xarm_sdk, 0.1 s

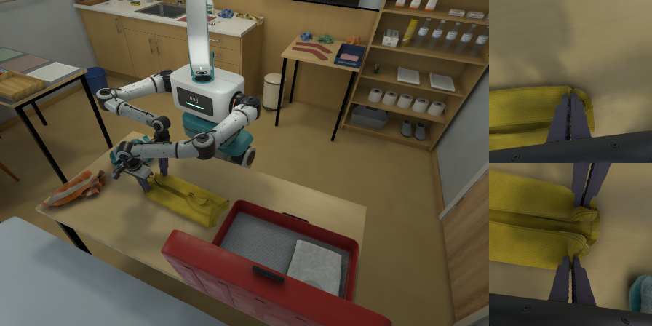R 372 -48 29, 22 3 -98, 7 -100 -1, 6. L 490 -44 28, -13 -2 -99, 7 -100 1, 4. Base. Camera 977 731 968, -64 -35 -69, -50 86 3
right.set_servo_cartesian([372.2, -48.5, 28.7, -179.3, -12.8, 3.9])
right.set_gripper_position(38)
left.set_servo_cartesian([490.0, -44.0, 28.0, 179.5, 7.8, 3.7])
left.set_gripper_position(23)
base.move(0.0, 0.0, 0.0)

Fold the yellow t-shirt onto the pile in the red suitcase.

right.set_servo_cartesian([370.7, -42.7, 37.7, -179.3, -12.8, 3.9])
right.set_gripper_position(25)
left.set_servo_cartesian([490.6, -37.8, 37.0, 179.9, 8.4, 3.8])
left.set_gripper_position(0)
base.move(0.2, -0.1, 0.0)
